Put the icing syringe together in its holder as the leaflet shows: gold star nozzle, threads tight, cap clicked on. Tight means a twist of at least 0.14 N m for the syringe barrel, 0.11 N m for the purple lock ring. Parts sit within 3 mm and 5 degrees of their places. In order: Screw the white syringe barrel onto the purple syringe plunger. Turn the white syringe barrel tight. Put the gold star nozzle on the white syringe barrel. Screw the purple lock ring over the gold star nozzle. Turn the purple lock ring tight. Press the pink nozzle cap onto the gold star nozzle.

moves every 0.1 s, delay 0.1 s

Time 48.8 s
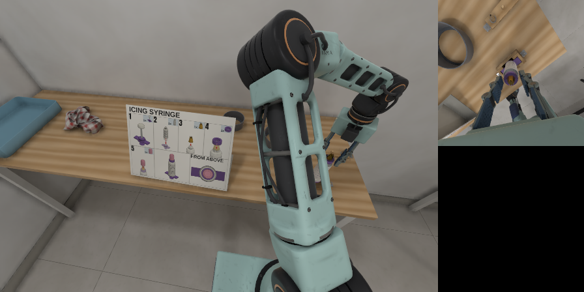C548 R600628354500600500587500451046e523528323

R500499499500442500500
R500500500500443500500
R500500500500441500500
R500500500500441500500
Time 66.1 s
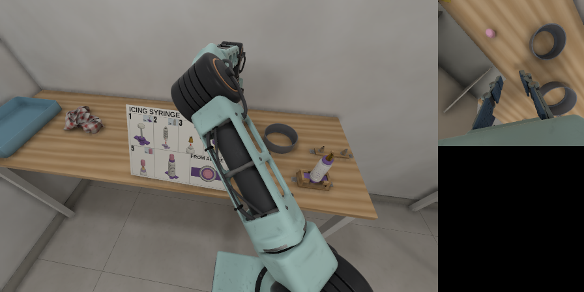C548 R509632408500600500550500587046e496542323

R446518517501466501500
R446523515501470501500
R455529512501479501500
R466534509501486501500
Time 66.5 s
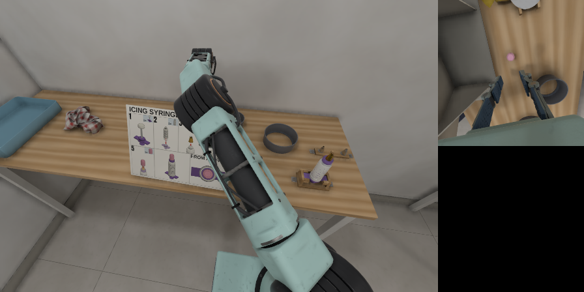C548 R483642416501600500500500600046e493558330

R481533505501493501500
R491528503500497501500
R498515501
hold
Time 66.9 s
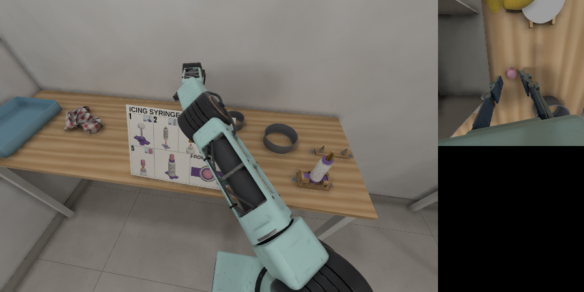C548 R478653417500600499493501600046e493566332

R500500500
hold
R500502500
R501508501501500500500
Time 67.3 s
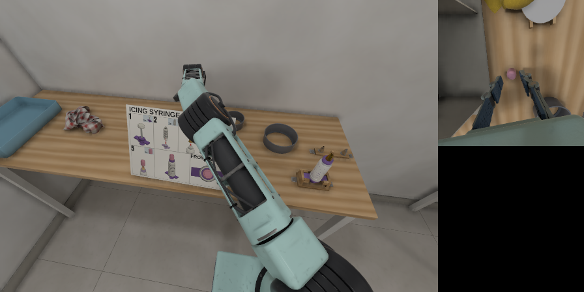C548 R478654417500600500493500600046e493566333

R501515501
R501520500
R501520501
R500515500
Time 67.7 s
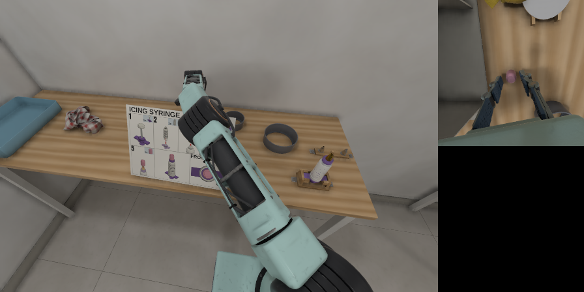C548 R478660417500600500493500600046e493569333

R500510500500500500460
R500504500500500500460
R500501500500500500460
R500500500500500500463
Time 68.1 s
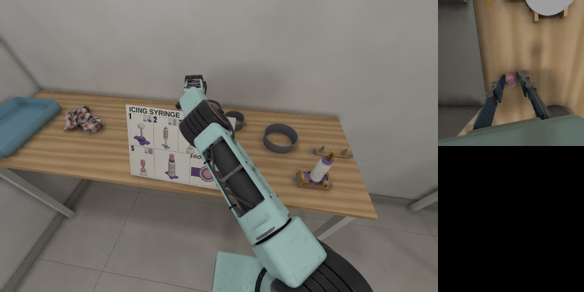C548 R478664417500600500493500600031e493572334

hold
hold
R500498500e497501498
R501489500
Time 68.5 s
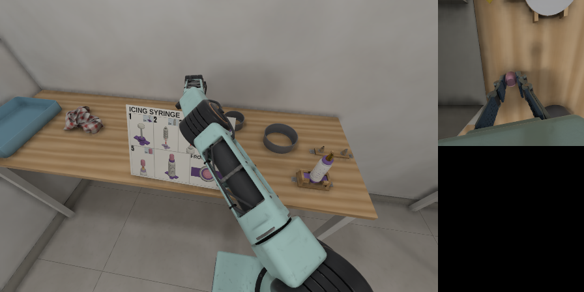C548 R478664417500600500493500600027e493572334

R503479500
R510468498
R519463495
R531462492
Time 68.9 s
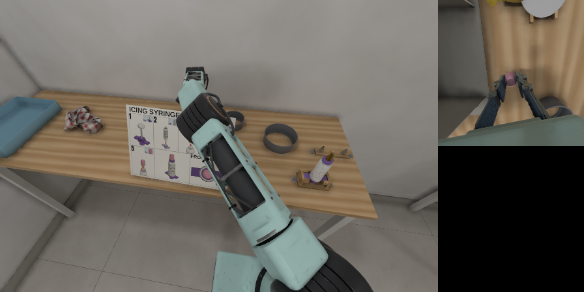C548 R482652417500600501493499600027e493562331

R541466490
R547471487
R551475485e510468489
R553480483
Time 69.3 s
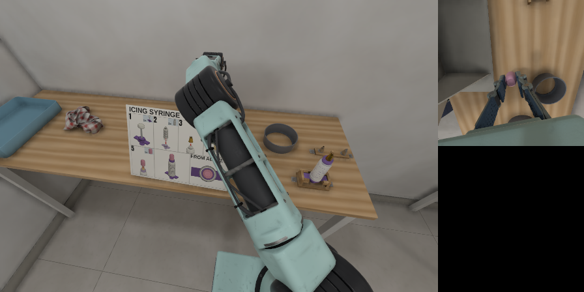C548 R499640412499600501493499600027e495549327

R553483482
R554484481
R552484480
R552485478
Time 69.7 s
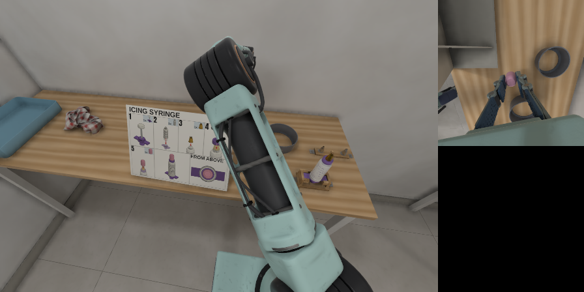C548 R522632404499600501493499600027e502536322

R551485477e515480491
R552484476e515481490
R551484475
R550485474
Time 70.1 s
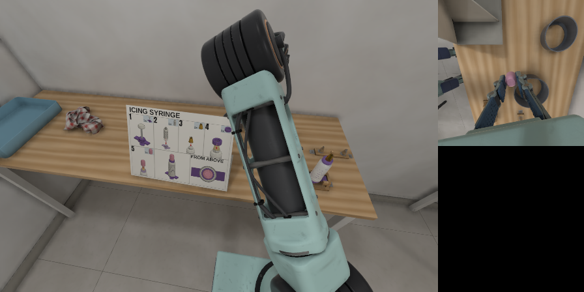C548 R547625392499600501493499600027e512525317

R548485473
R549484471
R547485470
R548485469e518487488
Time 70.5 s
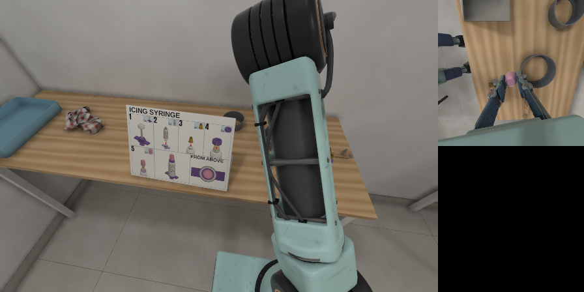C548 R566619381499600501493499600027e519519313

R547484468e517489489
R545485467
R544486467
R542490467
